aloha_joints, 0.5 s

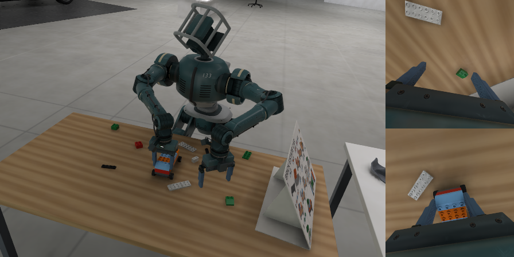R joints 95 -9 -104 45 104 -83 41, 547 67 68, 0 0 -100, 21 -98 0, 63. L joints 106 41 -116 71 -73 80 -106, 564 306 95, 0 -1 -100, -75 66 -1, 110. Torso joints 231. Base. Camera 1407 548 828, -80 -33 -50, -42 90 7
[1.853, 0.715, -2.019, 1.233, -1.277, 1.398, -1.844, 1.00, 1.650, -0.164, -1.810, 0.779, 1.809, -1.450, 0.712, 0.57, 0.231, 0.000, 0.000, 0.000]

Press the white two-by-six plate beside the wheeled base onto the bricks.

[1.857, 0.714, -2.017, 1.232, -1.275, 1.404, -1.844, 1.00, 1.677, -0.161, -1.846, 0.798, 1.851, -1.434, 0.718, 0.71, 0.229, 0.000, 0.000, 0.000]
